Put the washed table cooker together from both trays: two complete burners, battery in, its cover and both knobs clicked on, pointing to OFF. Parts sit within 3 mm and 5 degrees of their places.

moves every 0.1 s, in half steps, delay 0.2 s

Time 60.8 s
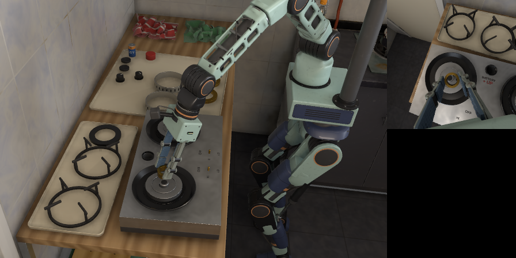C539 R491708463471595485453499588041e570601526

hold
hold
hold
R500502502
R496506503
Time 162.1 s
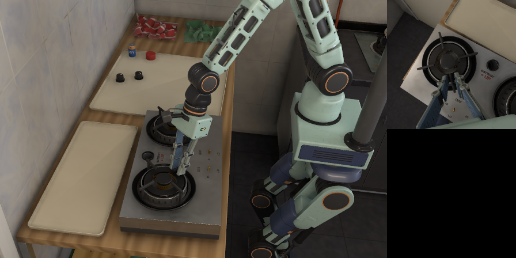C539 R500711471480596482433500575020e568580514

R502454500
R500460500
R498476500
R500492500
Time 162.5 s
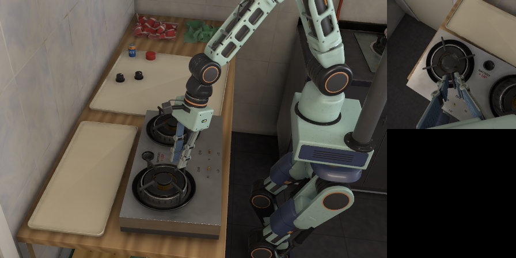C539 R500702471480596482434500575020e574577516

hold
hold
B500499500
B500495500
B500490500
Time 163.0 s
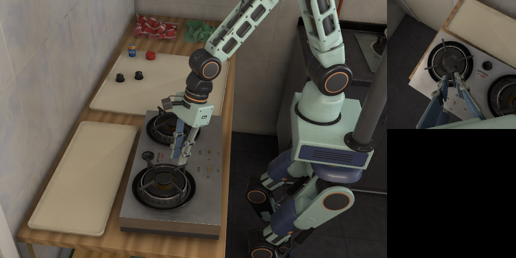C539 R500701471480596482434500575020e574577516

B501486500
B501481500
B501477500
R500500502 B501474500
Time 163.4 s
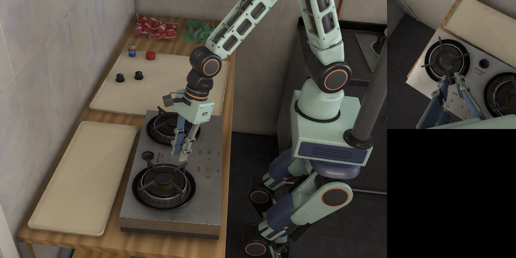C539 R501701477480596483433500575020e575577522

B501471500
B502467500
B502465500
B501464500
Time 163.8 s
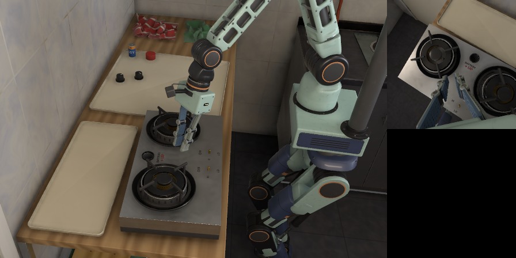C539 R502701490480596483434500575020e576577535

B501464500
B502463500
B502464500
B501465500
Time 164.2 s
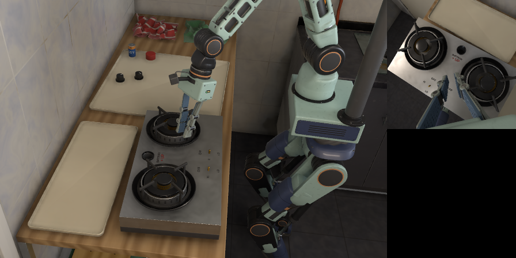C539 R504701506480596482434500575020e577577551

B501467500
B501469500
B502472500
B501475500
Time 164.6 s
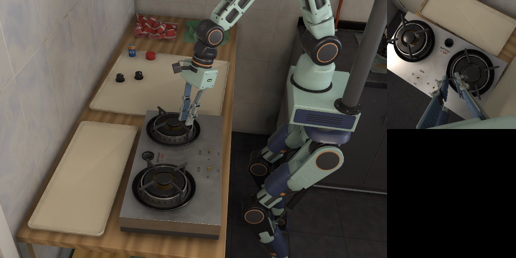C539 R505701520480596482434500575020e579577565

B501480500
B501484500
B501489500
B500493500
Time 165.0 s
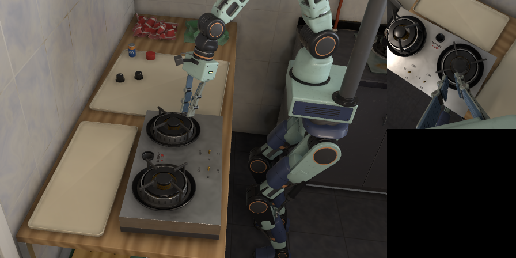C539 R506701530480596482433500575020e580577575

hold
hold
hold
hold
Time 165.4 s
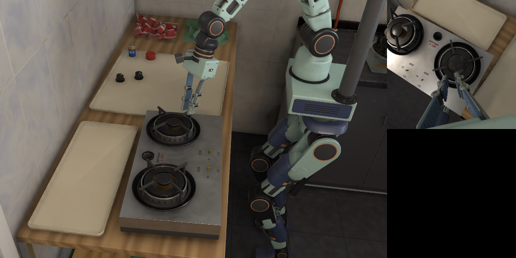C539 R506701531480596482433500575020e580577576

hold
R496488511
R489478527
R481476549498504500500
R473484568498510500503
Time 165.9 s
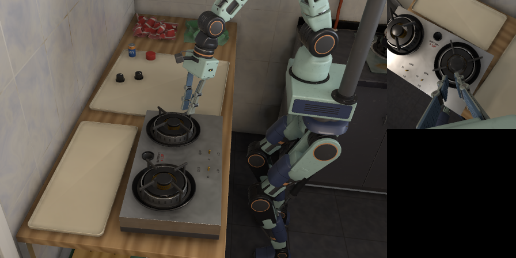C539 R506699533480596483433500575020e581576578

R462490589498514502500
R456494600499516504505
R454498609499518504500
R454502611497522505503
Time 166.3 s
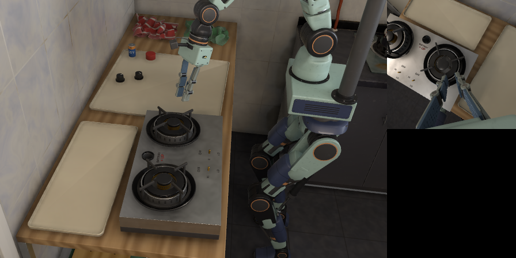C539 R499696550477596483440500580025e582575584

R451504613497526505500
R453506613497526505503
R454508609499526506500
R452508611499528506503
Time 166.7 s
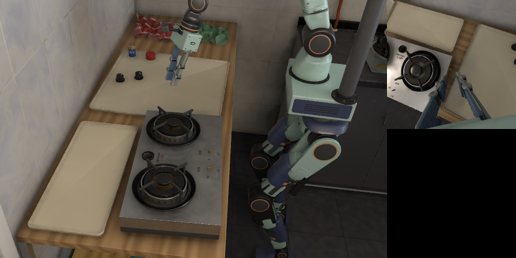C539 R489696574472595485454501589031e578577592

R453508613499530506500
R453510613500532508503
R454512609500532508500
R454514609500530508503
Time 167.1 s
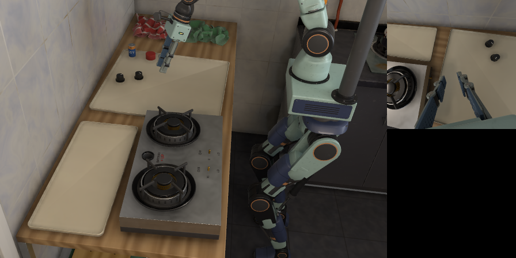C539 R478698599465593490474501597037e573581599

R452514611500530508500
R453514613500532508503
R453516613502532508500
R453518613502530508500
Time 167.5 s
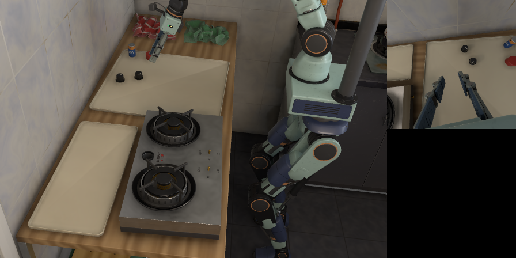C539 R468701623459591498498501600044e566587606

R454518609502528508500
R455520613503528507500
R452522611503526507500
R454522607503524507503
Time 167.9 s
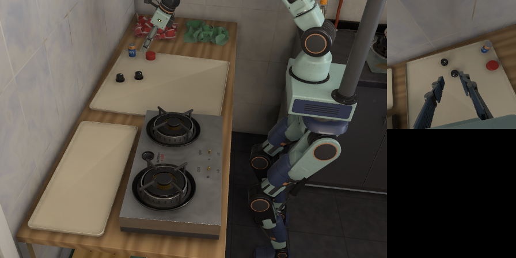C539 R458705648455589509520501598045e556598613

R454524609503522506500
R455528604503518506500
R459530595503516506500
R465530582503512504500
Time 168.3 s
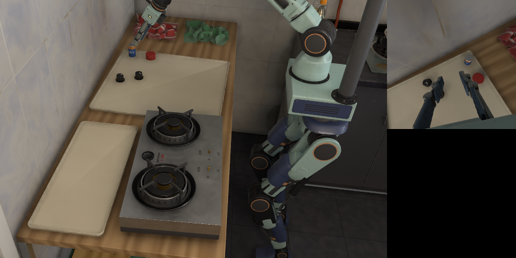C539 R448711672454587518537500593048e547614621

R469528563501506504500
R479528549
R486524531502502502500
R491520516
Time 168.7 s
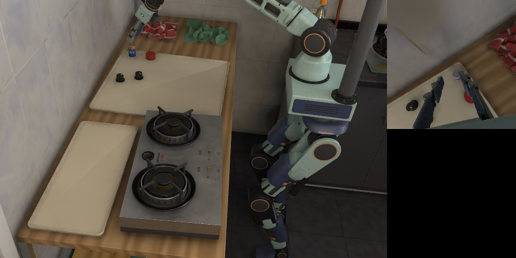C539 R441718689454586522543501590048e543631628

R495512505
hold
hold
hold
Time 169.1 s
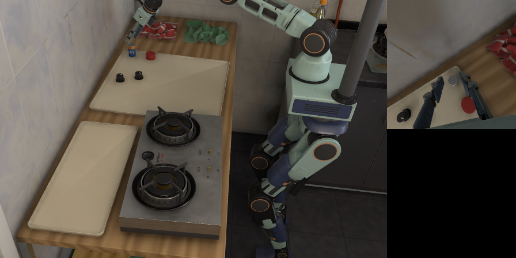C539 R439721692454586523544500590048e542636629

hold
hold
R502516500
R502532500
R500534500
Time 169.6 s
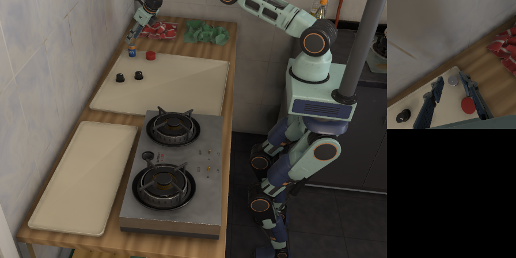C539 R439721692454586523544500590048e542636629

R498524500500500500476
R500514500
hold
hold
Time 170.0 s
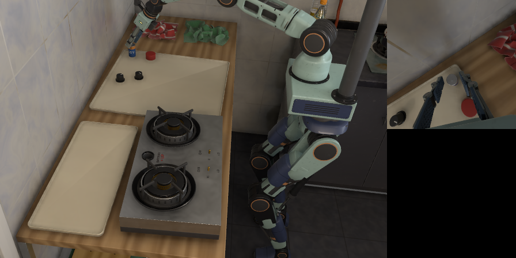C539 R439728692454586523544500590045e541639630

hold
hold
R500496500
R500478500500500500490
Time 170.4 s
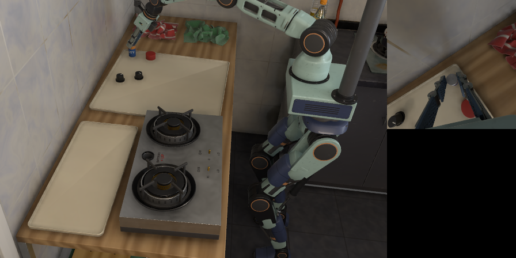C539 R440728692454586523544500590032e541639630

R500456500
R502446498
R501450494
R504454479
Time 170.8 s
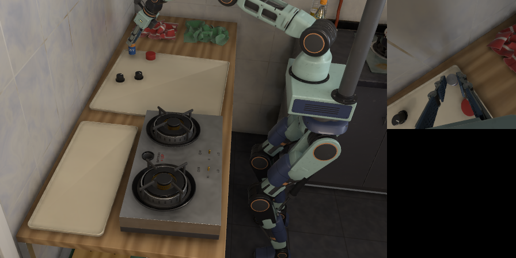C539 R440722692454586523544500590032e542635629

R509458462500498500500
R514456434500496500500
R518454413500496500500
R521454396500494498500
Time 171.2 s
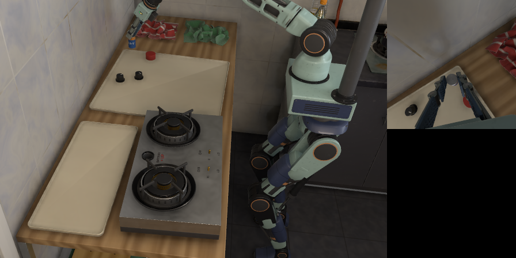C539 R441712686453585523543500590032e544621624

R522454384498492498500
R524460381498490498500
R523462379500490498500
R524464381500488498500
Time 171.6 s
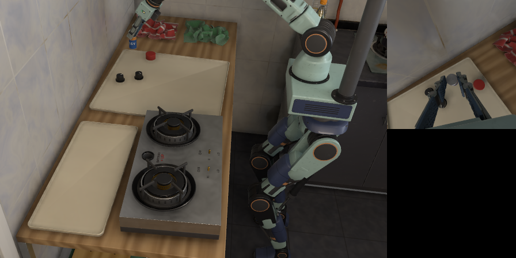C539 R445702663452585520538500592032e551603610

R523466379500488498500
R524470381498488498500
R523472379498486500500
R523472377500486500500
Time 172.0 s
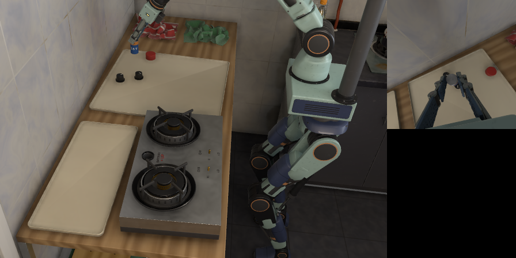C539 R450695636451586516530500595032e559591597

R523472379500486498500
R523474377500486498500e534474444
R523478379500486498500
R523480375498486500500
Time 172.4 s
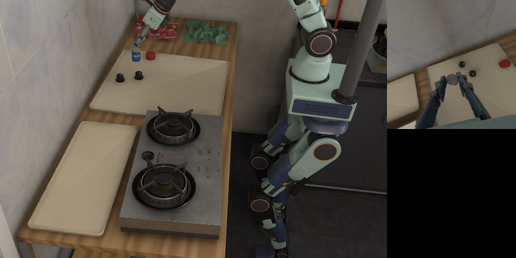C539 R456689610449586511520500598032e567584585

R523480379500486500500
R523482379500486500500
R525484375500486498500
R525488377500486498500
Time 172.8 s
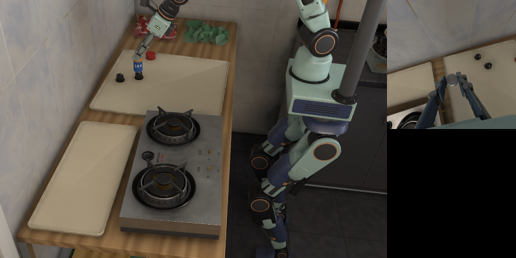C539 R461684583449586505509500600032e574580575

R523490379498486500500
R523494377498486500500
R523496375500486500500
R524502373500488500500
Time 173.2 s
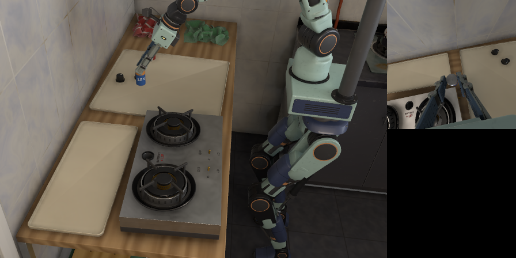C539 R466682556448586500499500600032e579579567

R524506373498488500500
R523514379498488500500
R524522381498490500500
R525534385500492500500
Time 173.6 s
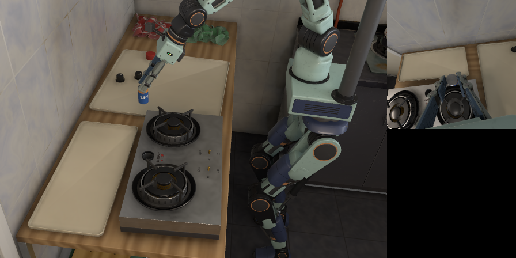C539 R471683528449586495490500599032e580581557

R520544394500492500500
R514556416
R511560441498496500500
R508558466
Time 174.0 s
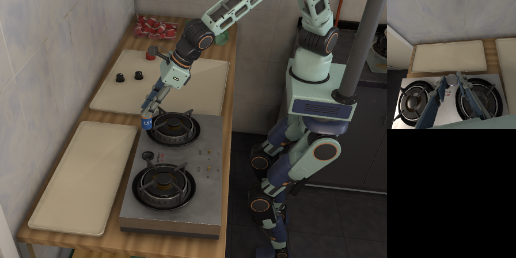C539 R476691504449586492484500599032e579588544

R503546485
R503534493
R502518498
R500508500
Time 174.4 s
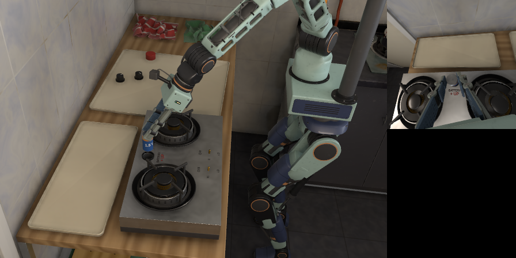C539 R477703497449586491483500599032e577593538

hold
hold
hold
R500500502500500502500
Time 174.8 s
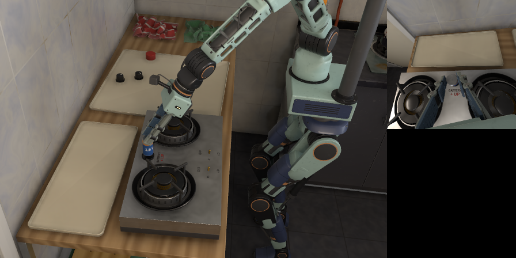C539 R477705497449586491483500599032e576594538

R500504502501500504500
R500508502
R500508500
R500508500
R500510500
